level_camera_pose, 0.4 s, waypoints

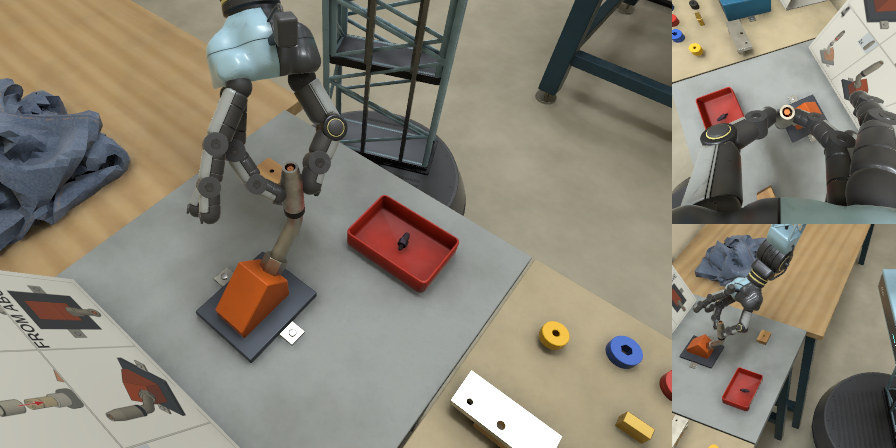R -45 396 350, 21 72 -66, -92 -7 -38, 16, tips 0 -21 174, 30 94 176, 0 19 177, -30 102 174. Camera 564, 1 80 59, 100 -1 0
R489599338521572434408493462016t500500500i500500500m500500500r500500500

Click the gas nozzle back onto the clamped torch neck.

R489599338521572434408491462013t500499500m500500501r500501500
